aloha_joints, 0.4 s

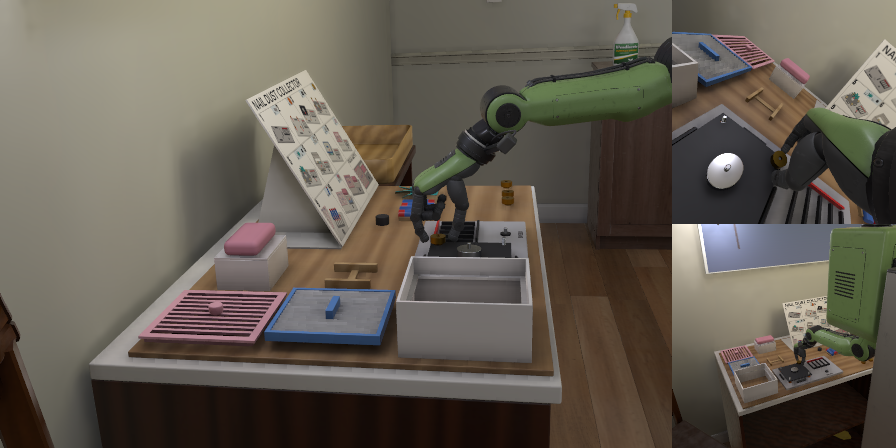R joints 12 4 74 -49 6, 554 -192 836, 0 0 -100, 100 -10 0, 17, tips 14 24 124, 15 69 125, 6 43 74, -10 40 66. Torso joints 865. Base. Camera 681 1015 1238, 3 -95 -30, -100 -1 -6
[0.206, 0.061, 1.287, -0.851, 0.106, 0.18, 0.014, 0.024, 0.124, 0.015, 0.069, 0.125, 0.006, 0.043, 0.074, -0.010, 0.040, 0.066, 0.865, 0.000, 0.000, 0.000]

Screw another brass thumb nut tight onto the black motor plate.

[0.150, 0.122, 1.441, -0.966, 0.228, 0.22, 0.015, 0.021, 0.124, 0.015, 0.072, 0.125, 0.006, 0.043, 0.074, -0.010, 0.040, 0.066, 0.865, 0.000, 0.000, 0.000]
